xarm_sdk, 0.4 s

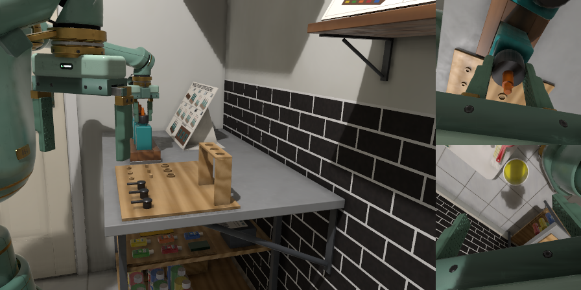R 385 -314 257, -1 0 -100, -94 34 0, 110. L 342 508 162, 0 -1 -100, 91 42 0, 39. Base. Camera 536 -784 375, 6 97 -23, 100 -6 3
right.set_servo_cartesian([385.1, -314.4, 256.9, 179.7, -0.3, -110.0])
right.set_gripper_position(850)
left.set_servo_cartesian([341.6, 508.2, 161.5, -179.9, 0.8, 115.1])
left.set_gripper_position(298)
base.move(0.0, 0.0, 0.0)

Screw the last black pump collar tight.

right.set_servo_cartesian([385.3, -314.3, 256.9, 179.8, -0.3, -110.0])
left.set_servo_cartesian([343.3, 508.4, 161.0, -180.6, -0.2, 63.5])
left.set_gripper_position(221)
